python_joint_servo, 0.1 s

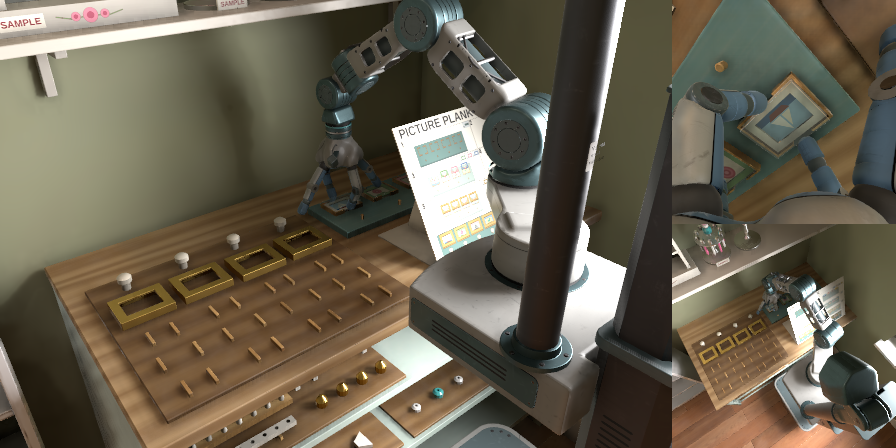R joints 40 -50 45 88 1 48 9, 625 -34 43, 0 -1 -100, 100 0 0, 51, tips 0 -35 157, 112 0 148, 0 35 157, -112 0 148. Torso joints 547. Base. Camera -375 694 645, 72 -51 -48, -59 -80 -4
arm.servo_j([0.707, -0.879, 0.777, 1.533, 0.010, 0.835, 0.165])
arm.gripper.move(0.051)
arm.move_thumb(0.000, -0.035, 0.157)
arm.move_index(0.112, 0.000, 0.148)
arm.move_middle(0.000, 0.035, 0.157)
arm.move_ring(-0.112, 0.000, 0.148)
torso.move(0.547)
base.move(0.000, 0.000, 0.000)

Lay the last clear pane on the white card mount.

arm.servo_j([0.710, -0.876, 0.785, 1.535, -0.002, 0.822, 0.168])
arm.gripper.move(0.037)
arm.move_thumb(0.000, -0.032, 0.157)
arm.move_middle(0.000, 0.030, 0.156)
